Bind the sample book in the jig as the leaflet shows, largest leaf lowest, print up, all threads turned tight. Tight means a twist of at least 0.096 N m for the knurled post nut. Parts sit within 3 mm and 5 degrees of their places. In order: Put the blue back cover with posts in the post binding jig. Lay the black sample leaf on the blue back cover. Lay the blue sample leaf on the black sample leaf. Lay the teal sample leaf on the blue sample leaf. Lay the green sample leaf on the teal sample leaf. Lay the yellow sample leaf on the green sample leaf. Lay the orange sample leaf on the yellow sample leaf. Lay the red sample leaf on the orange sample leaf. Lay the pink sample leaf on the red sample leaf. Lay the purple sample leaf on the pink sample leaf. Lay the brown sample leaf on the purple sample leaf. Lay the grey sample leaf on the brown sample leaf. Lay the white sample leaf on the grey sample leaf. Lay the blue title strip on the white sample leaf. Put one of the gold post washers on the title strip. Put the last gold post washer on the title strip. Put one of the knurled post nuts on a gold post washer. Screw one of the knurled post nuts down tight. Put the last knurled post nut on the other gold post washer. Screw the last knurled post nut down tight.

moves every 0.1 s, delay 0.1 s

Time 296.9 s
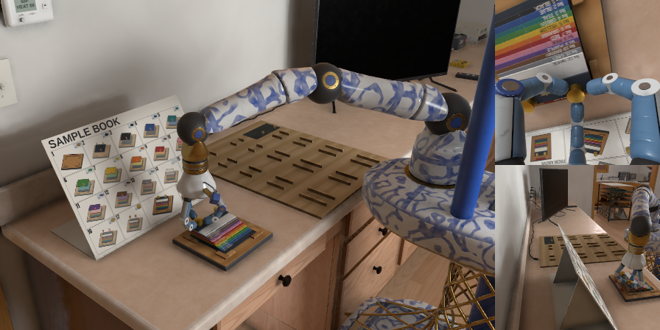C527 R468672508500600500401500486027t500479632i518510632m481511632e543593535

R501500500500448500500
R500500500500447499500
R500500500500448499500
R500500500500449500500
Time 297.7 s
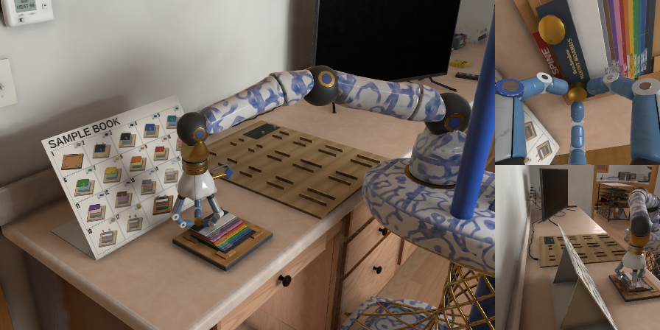C527 R468673508500600500514500401027t500478632i519510632m481511632e542596539

R500499500500449500500
R500500500500448500500
R500500501500447500500
R500500500500448500500
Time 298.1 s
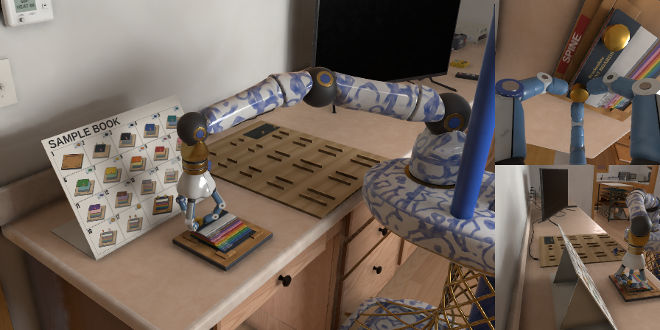C527 R468673508500600500580500440027t500478632i519510632m481511632e541597541

R500500500500452500500
R500500500500471500500
R500499499500490500500
hold
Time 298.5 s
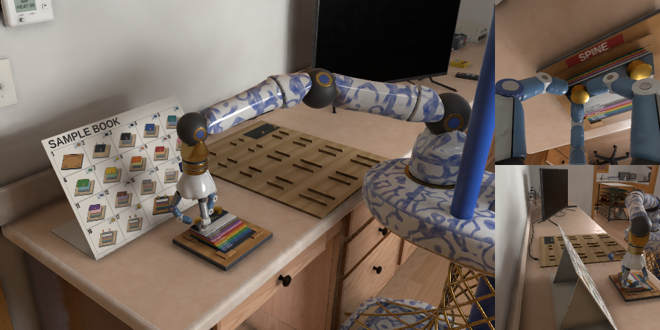C527 R468673508500600500600500491027t500478632i519510632m481511632e541598542

hold
R501500501500502500500t500503500i498499500m502499500
R501500501500504500500t500505500i496498500m504498500
R500500500500508500500
